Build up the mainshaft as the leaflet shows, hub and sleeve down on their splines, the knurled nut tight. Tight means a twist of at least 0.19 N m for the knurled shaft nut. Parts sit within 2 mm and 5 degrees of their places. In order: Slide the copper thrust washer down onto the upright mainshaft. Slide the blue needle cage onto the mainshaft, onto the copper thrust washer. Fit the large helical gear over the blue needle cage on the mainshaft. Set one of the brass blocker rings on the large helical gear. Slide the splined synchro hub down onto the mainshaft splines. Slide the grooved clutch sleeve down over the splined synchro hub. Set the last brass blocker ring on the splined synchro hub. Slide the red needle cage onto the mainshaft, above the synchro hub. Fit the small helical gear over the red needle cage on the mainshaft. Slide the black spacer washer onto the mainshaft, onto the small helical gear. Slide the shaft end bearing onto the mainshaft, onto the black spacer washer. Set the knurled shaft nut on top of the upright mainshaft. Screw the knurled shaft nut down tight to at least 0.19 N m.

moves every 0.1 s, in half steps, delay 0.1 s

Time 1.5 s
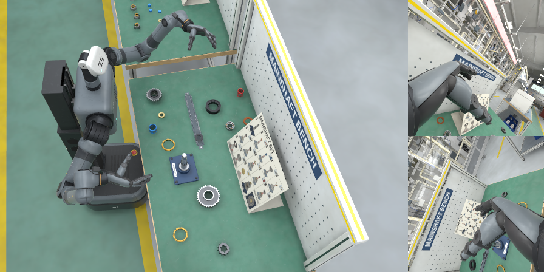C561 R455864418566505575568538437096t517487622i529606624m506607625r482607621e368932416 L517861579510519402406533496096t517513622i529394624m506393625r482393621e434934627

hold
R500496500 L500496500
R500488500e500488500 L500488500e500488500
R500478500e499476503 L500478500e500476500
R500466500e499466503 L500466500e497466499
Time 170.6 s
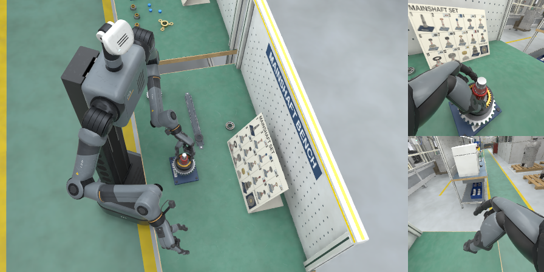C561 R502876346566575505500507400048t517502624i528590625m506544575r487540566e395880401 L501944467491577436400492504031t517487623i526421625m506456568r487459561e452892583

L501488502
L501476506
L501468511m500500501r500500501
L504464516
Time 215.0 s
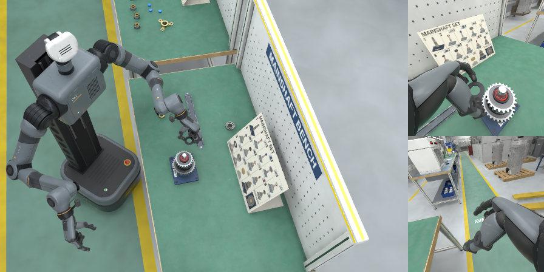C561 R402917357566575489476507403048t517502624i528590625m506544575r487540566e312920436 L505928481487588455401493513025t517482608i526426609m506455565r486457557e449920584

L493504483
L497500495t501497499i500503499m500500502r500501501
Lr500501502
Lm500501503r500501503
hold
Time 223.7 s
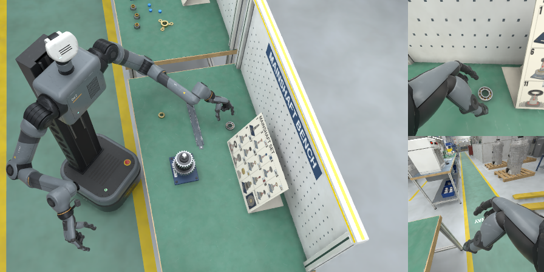C561 R402916357566575489476507403048t517502624i528590625m506544575r487540566e312920436 L556957540527582450417493445046t517496624i527411625m506456575r487460567e442922593

L508516510
hold
hold
hold
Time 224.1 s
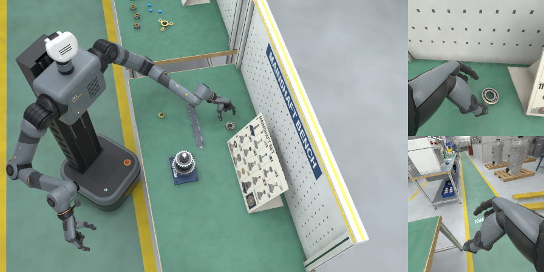C561 R402916357566575489476507403048t517502624i528590625m506544575r487540566e312920436 L559961543528582450418494443046t517496624i527411625m506456575r487460567e443922593

hold
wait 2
L509506484
L517514468
L520530462
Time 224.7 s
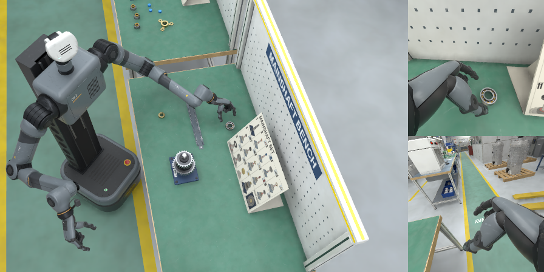C561 R402916357566575489476507403048t517502624i528590625m506544575r487540566e312920436 L560962541528582450418494443046t517496624i527411625m506456575r487460567e443922591

L516544466
L509544479
L502536495
L498526501
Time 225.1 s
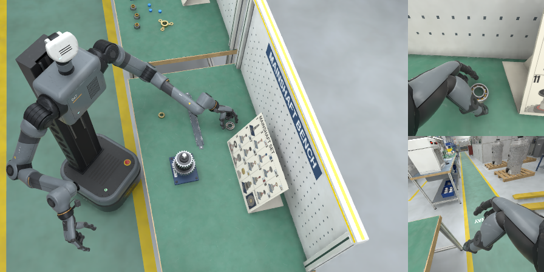C561 R402917357566575489476507403048t517502624i528590625m506544575r487540566e312920436 L563971535528582450418494443046t517496624i527411625m506456575r487460567e447922583

L498520501
L500510500
Li500501500r500500499
Lt500488500i499512500m500500498r500500498
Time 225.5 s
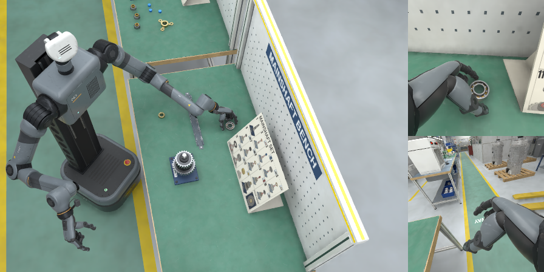C561 R402916357566575489476507403048t517502624i528590625m506544575r487540566e312920436 L563973535529582450418494443046t517497624i527411625m506456575r487460567e446923581

Lt500477499i498522498m500500497r500500497
Lt501474498i498525497m500500497r500500497
Lt500475495i498522495m500500497r500500497
Lt500479496i499516496m500500497r500500497
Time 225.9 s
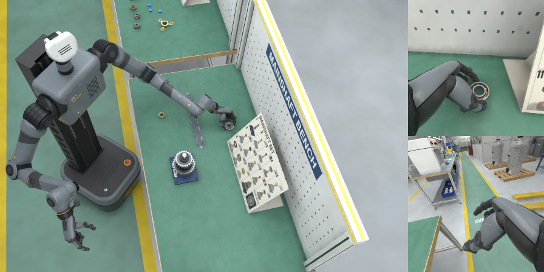C561 R402916357566575489476507403048t517502624i528590625m506544575r487540566e312920436 L563973534528582450418494443029t519486624i526425625m506456572r487460564e446923581

Li499517496m500500497r500500497
Lm500500497r500500497
Lm500500497r500500497
hold
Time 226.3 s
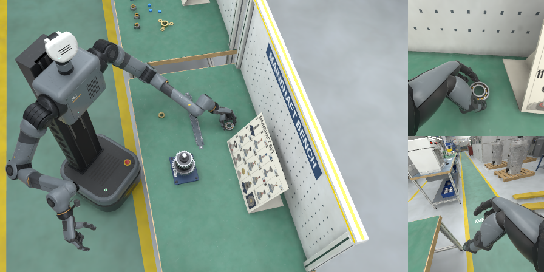C561 R402916357566575489476507403048t517502624i528590625m506544575r487540566e312920436 L563973534528582450418493443029t518486624i526425625m506456568r487460560e446923581

L501498502m500500497r500499498
L501488502
L501478502
L500470500t504481497m500499498r500499499
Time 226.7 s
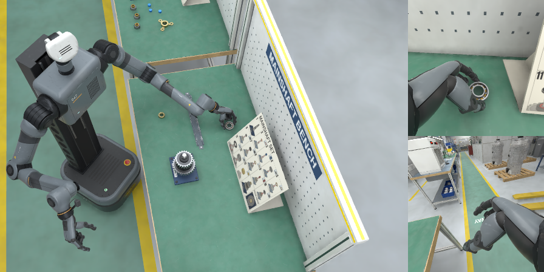C561 R402917357566575489476507403048t517502624i528590625m506544575r487540566e312920436 L563972535528582450418493443028t515485623i526425625m506456565r487459558e446923581

L498460501
L497452499e504490520
L487460489500504500500
L473470476500508500500
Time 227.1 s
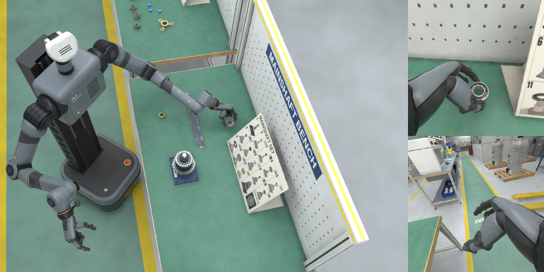C561 R402916357566575489476507403048t517502624i528590625m506544575r487540566e312920436 L562963534529582450418494443029t516485624i526425625m506455563r487458557e447922584

L458470461500512500500
L445464450500516500500
L440462444498520501500
L440462444498524501500t505480497r500499500
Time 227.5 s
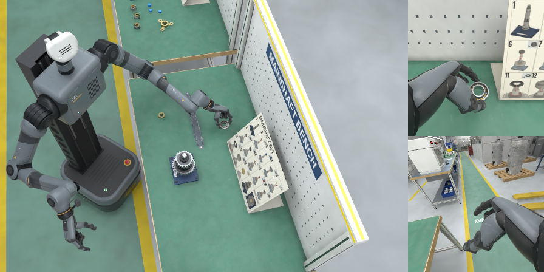C561 R402916357566575489476507403048t517502624i528590625m506544575r487540566e312920436 L552956525524582448413494451029t516485624i526425625m506455563r487458557e443923588

L441462446500526500500e494498519
L441460443500526500500e499494519
L441460443499528503500
L440462444499530503500
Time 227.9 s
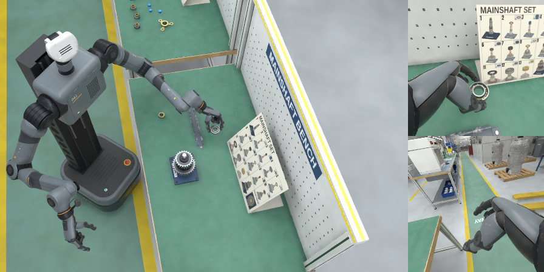C561 R402916357566575489476507403048t517502624i528590625m506544575r487540566e312920436 L539948512513582444405494469029t518486624i526425625m506455563r486457557e441923591

L441462446500530500500
L442460445500528500500
L441460443498528501500
L442462445498526501500
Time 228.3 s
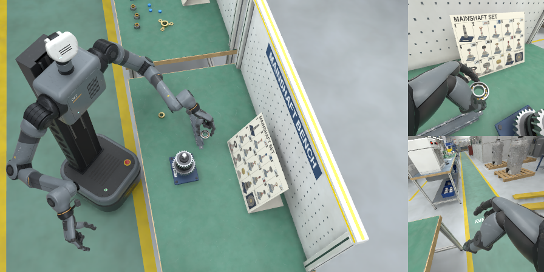C561 R402916357566575489476507403048t517502624i528590625m506544575r487540566e312920436 L526940500501582443401494490029t518486624i526425625m506455563r486457557e442922592

L441460443500526500500e517490493
L441460443500524500500e519490489
L443462447498520501500e516494484
L445466450498516501500
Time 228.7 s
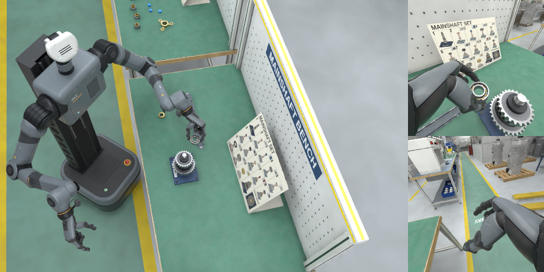C561 R402916357566575489476507403048t517502624i528590625m506544575r487540566e312920436 L512931488490582444401494508029t518486624i526425625m506455563r486457557e445921591

L458474461501512502500
L472480474500508500500
L487490489
L496496497
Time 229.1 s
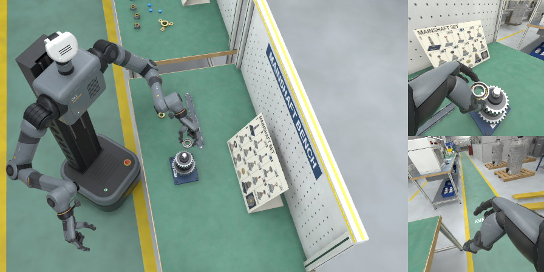C561 R402917357566575489476507403048t517502624i528590625m506544575r487540566e312920436 L504926480486582444401494516029t518486624i526425625m506455563r486457557e447920587

hold
hold
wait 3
L495500482501500502500
L490500462
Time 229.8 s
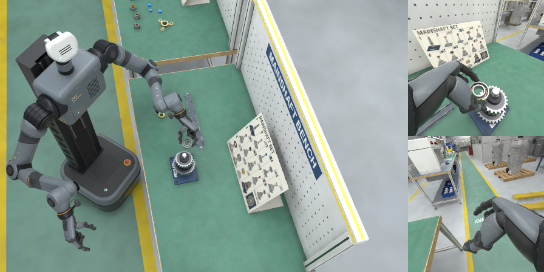C561 R402916357566575489476507403048t517502624i528590625m506544575r487540566e312920436 L504926480486582444401494516029t518486624i526425625m506455563r486457557e447921586

L489498451501500502500
L490500453501500502500
L491508464501500502500
L494518476t504480497
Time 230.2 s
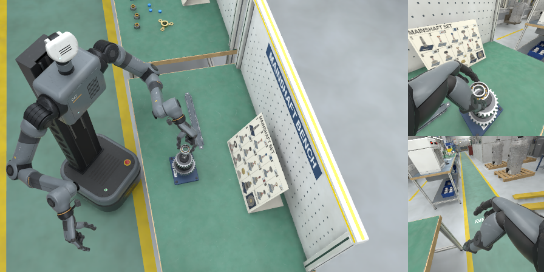C561 R402917357566575489476507403048t517502624i528590625m506544575r487540566e312920436 L502926470485582445402492516029t518486624i526425625m506455563r486457557e450921578

L496524489
L496528497
L498526501
L500520500
